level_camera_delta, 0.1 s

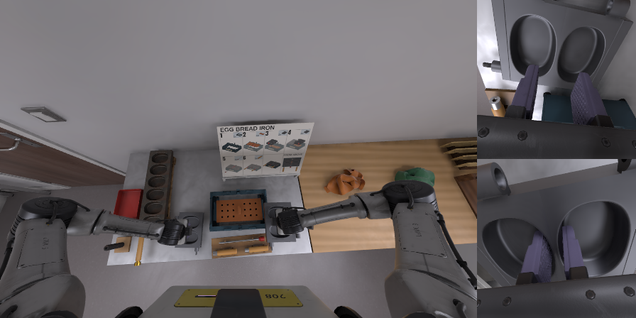R 184 772 -2, 1 100 0, 3 0 -100, 17. L -250 818 -41, 0 100 0, 1 0 100, 40. Base. Head 0 69. Camera 916, 0 93 36, 100 0 0

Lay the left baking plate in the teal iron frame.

R449492513500499501484 L500500500 B500500500
